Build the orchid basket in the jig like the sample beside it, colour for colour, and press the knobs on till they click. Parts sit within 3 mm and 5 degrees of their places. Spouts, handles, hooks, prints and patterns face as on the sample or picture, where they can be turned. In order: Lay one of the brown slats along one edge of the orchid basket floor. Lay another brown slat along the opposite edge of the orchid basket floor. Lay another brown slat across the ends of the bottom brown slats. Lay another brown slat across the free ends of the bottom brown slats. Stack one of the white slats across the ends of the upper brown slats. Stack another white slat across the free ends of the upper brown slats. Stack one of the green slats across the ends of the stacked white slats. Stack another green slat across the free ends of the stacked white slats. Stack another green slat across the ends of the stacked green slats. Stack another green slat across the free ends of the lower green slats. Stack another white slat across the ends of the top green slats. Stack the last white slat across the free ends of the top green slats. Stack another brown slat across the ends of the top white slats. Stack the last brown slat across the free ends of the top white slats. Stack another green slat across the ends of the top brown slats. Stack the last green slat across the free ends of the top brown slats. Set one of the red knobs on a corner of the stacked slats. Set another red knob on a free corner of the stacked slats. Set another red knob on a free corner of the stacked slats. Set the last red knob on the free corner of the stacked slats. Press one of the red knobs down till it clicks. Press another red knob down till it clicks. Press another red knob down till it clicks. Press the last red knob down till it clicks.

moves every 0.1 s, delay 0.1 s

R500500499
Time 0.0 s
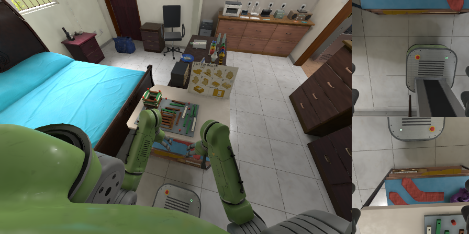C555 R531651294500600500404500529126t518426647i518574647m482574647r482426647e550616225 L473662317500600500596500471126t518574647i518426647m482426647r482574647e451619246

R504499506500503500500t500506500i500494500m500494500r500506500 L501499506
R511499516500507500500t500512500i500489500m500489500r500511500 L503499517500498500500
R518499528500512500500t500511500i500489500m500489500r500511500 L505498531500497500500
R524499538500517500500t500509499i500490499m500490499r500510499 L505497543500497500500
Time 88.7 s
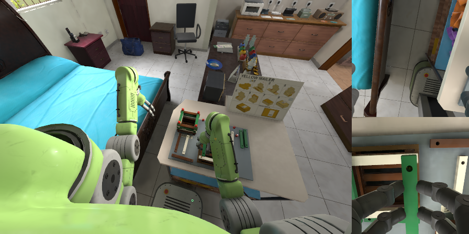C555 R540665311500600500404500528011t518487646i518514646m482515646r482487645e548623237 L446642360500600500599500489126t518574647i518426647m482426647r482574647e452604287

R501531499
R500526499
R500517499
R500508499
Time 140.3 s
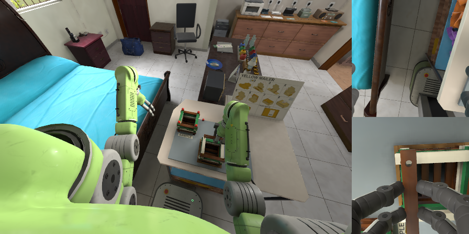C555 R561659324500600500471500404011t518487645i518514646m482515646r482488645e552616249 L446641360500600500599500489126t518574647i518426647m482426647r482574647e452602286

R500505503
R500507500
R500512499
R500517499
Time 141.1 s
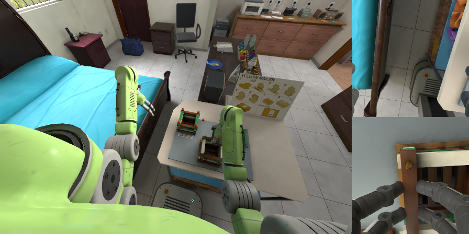C555 R561669325500600500471500404011t518487645i518514646m482515646r482488645e551621249 L446641360500600500599500489126t518574647i518426647m482426647r482574647e452602286

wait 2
R500500499t500507497i500488495m500488496r500513495
R500501499t500501500i500499500m500499500r500501500
Rt500499500i500501500m500501500r500499500
Rt500499500i500501500m500501500r500499500
R500500499t500498500i500502500m500502500r500498500
R500499499t500497500i500502500m500502500r500498500
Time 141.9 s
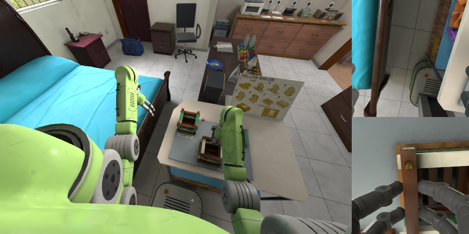C555 R561669325500600500471500404016t518484646i518516646m482517646r482485646e552621250 L446641360500600500599500489126t518574647i518426647m482426647r482574647e452602287

R500496499t500495500i500505500m500505500r500493500
R500491499500501500500m500504500
R501484498500503500500t500497500
R502479499500506500500
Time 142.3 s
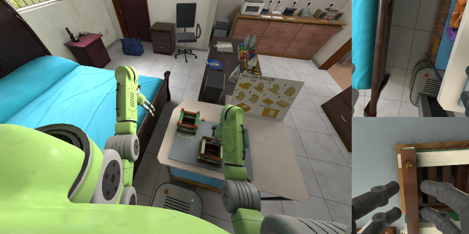C555 R561664324500600500468500405026t518479646i518521646m482522646r482479646e552620250 L446641360500600500599500489126t518574647i518426647m482426647r482574647e452602286

R506477500500511500500t500499501i500501501
R511478500500516500500
R518485501500518500500
R523492502500518500500
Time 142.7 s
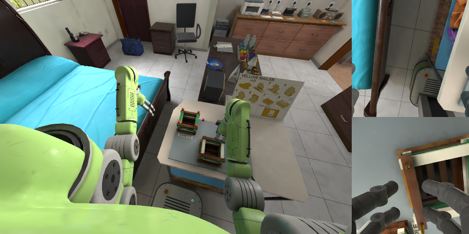C555 R567656325500600500447500415028t518478647i518522647m482522646r482479646e553616252 L446641360500600500599500489126t518574647i518426647m482426647r482574647e452602287

R525499503500518500500
R526505503500518500500
R525508502500517500500
R524509502500517499500
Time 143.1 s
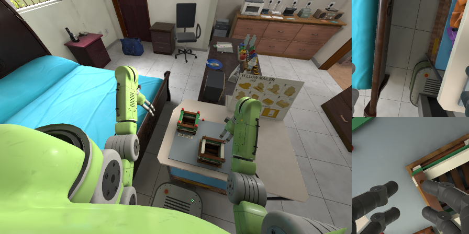C555 R576658326499600500428500430028t518478647i518522647m482522646r482479646e557617255 L446641360500600500599500489126t518574647i518426647m482426647r482574647e452602286

R523511502500518499500
R523512502500518500500
R523512502500518500500
R523512502501518500500
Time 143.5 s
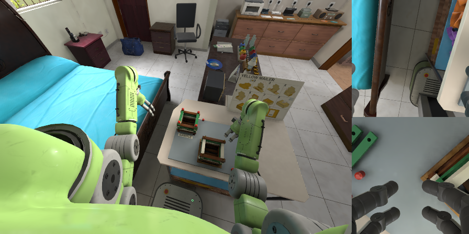C555 R588664328499600500411499455028t518478647i518522647m482522646r482479646e561620258 L446641360500600500599500489126t518574647i518426647m482426647r482574647e452602286

R522512502501518499500
R522513502500518499500
R522513502500517500500
R522513502501517500500
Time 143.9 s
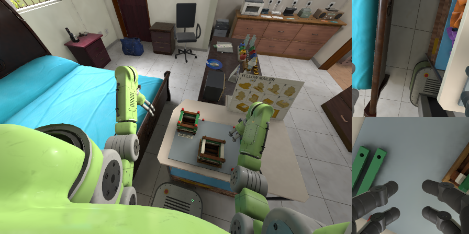C555 R598670329499600500402499481028t518478647i518522647m482522646r482479646e565623261 L446641360500600500599500489126t518574647i518426647m482426647r482574647e452602286

R522513502501518499500
R522513502500518499500
R522514502500518500500
R520515502501518500500
